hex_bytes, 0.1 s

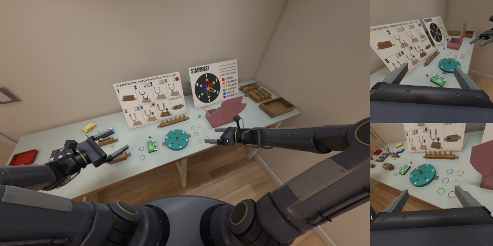R 148 551 398, -75 53 41, 59 25 77, 110. L -302 469 315, 58 24 78, 77 12 -62, 110. Base. Camera 673, 0 75 66, 100 0 0

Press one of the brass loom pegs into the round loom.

8177DF8ED771793831000800800800800800800000800800800
